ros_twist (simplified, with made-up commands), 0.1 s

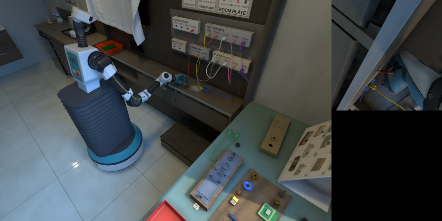R 567 -528 765, 31 -92 -25, 88 38 -30, 1, tips 17 34 106, 19 55 107, 7 43 73, -10 40 65, -21 40 58. Base. Camera -471 -1239 1643, 52 51 -68, 65 -76 -7

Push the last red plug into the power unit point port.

twist: {linear: {x: 0.000, y: -0.001, z: 0.038}, angular: {x: 0.00, y: 0.00, z: 0.00}}
gripper: {position: 0.000}
thumb: {thumb_x: 0.003, thumb_y: 0.016, thumb_z: -0.001}
index: {index_x: 0.000, index_y: -0.012, index_z: -0.008}
middle: {middle_x: 0.000, middle_y: 0.001, middle_z: -0.012}
ring: {ring_x: 0.000, ring_y: 0.000, ring_z: -0.016}
little: {little_x: 0.000, little_y: 0.000, little_z: 0.000}
cmd_vel: {linear: {x: 0.000, y: 0.000}, angular: {z: 0.00}}
